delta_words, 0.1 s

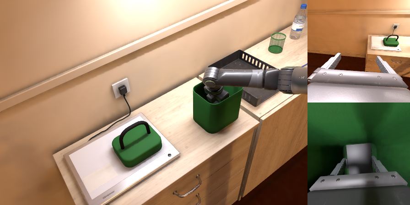R 218 873 875, 25 95 17, 57 0 -82, 77. L -172 499 13, -59 50 63, 77 11 63, 110. Camera 940, -7 68 73, 99 11 0

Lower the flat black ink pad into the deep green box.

R left 1 down 30 away 4 tipaway 0 close 10 L right 0 tipaway 0
